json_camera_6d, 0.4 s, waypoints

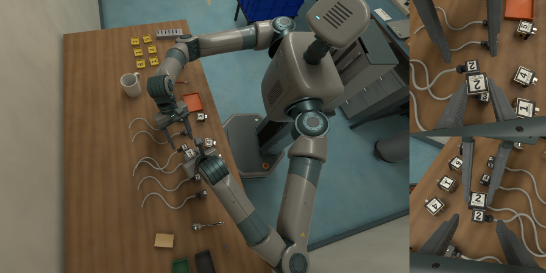R -97 20 783, 20 71 68, -84 47 -25, 74. L -59 79 788, -33 -8 94, 84 -48 25, 40. Camera 1650, 7 -37 -92
{"right": {"position": [-0.097, 0.020, 0.783], "rotation": [0.500, 0.523, -0.690, -0.843, 0.475, -0.252], "gripper": 0.074}, "left": {"position": [-0.059, 0.079, 0.788], "rotation": [-0.430, -0.874, -0.226, 0.841, -0.479, 0.252], "gripper": 0.040}}

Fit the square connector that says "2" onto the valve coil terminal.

{"right": {"position": [-0.112, -0.031, 0.740], "rotation": [0.497, 0.497, -0.711, -0.843, 0.473, -0.258], "gripper": 0.077}, "left": {"position": [-0.087, 0.058, 0.840], "rotation": [-0.429, -0.874, -0.229, 0.841, -0.478, 0.252], "gripper": 0.000}}
